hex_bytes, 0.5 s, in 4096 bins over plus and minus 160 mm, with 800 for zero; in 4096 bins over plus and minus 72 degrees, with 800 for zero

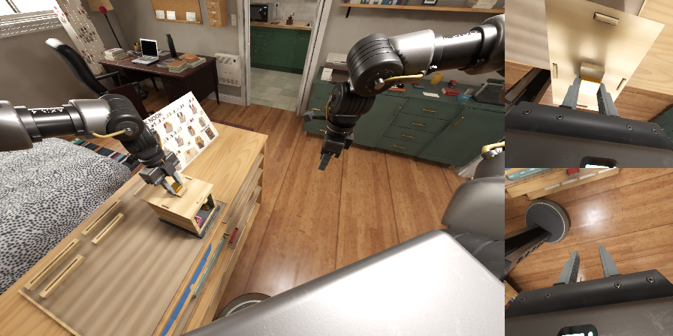R 225 398 386, 0 100 0, 38 0 93, 37. L -272 500 361, 18 98 -7, 38 0 93, 31. Base. Head -18 48. Camera 719, 0 74 67, 100 0 0

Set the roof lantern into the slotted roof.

800800800800800800AAE7F07F379180080080095A800800800800800
